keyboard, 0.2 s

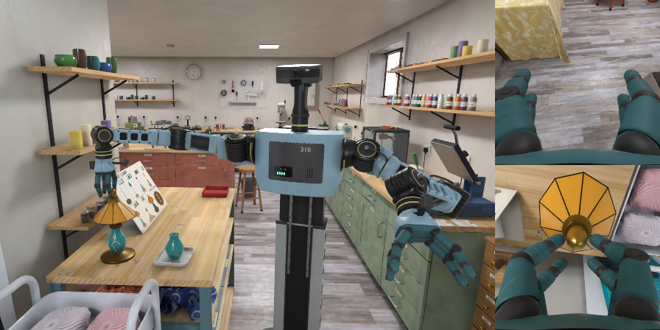R -538 368 1194, 1 100 0, 13 0 -99, 30, tips 19 -23 131, 19 23 131, -19 22 131, -19 -22 131. L 349 331 562, -12 57 -81, -99 0 15, 112, tips 19 66 131, 19 -66 131, -19 -66 131, -19 66 131. Base. Camera 1441, 0 21 98, 100 -1 0

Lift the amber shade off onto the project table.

R> d2 w7 e23 x21 thumb 0 3 0 index 0 -2 0 middle 0 -3 0 ring 0 3 0
